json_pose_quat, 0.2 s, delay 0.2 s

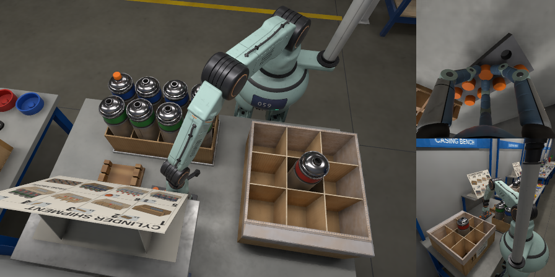R 521 -322 38, 5 -5 -100, 97 25 4, 20, tips 0 -18 146, 16 9 146, -16 9 146. Base. Camera 792 -156 1083, -47 -7 -88, -16 99 0
{"arm": {"position": [0.521, -0.322, 0.038], "rotation": [0.035, 0.612, 0.790, -0.003], "gripper": 0.020, "thumb": [0.000, -0.018, 0.146], "index": [0.016, 0.009, 0.146], "middle": [-0.016, 0.009, 0.146]}, "base": [0.000, 0.000, 0.000]}

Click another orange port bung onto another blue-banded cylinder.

{"arm": {"position": [0.521, -0.322, 0.048], "gripper": 0.006, "thumb": [0.000, 0.003, 0.134], "index": [-0.010, -0.005, 0.128], "middle": [0.010, -0.005, 0.128]}}
